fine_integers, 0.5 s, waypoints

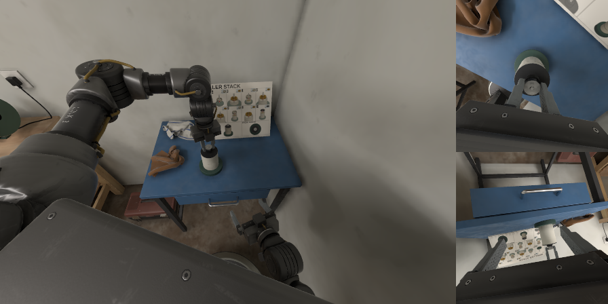R 346 20 870, 67 57 -47, -65 76 0, 110. L 527 245 950, 1 -1 -100, 68 -73 1, 31. Base. Head 18 50. Camera 123 24 1455, 61 20 -77, 31 -95 0
34568,1955,86974,-7180,19610,4362,11000,52701,24534,94992,29145,11514,77,3077,0,0,0,3133,8736

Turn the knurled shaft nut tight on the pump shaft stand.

34574,1907,86975,-7176,19609,4366,11000,52720,24537,94976,30497,7191,61,2671,11,0,1,3137,8731
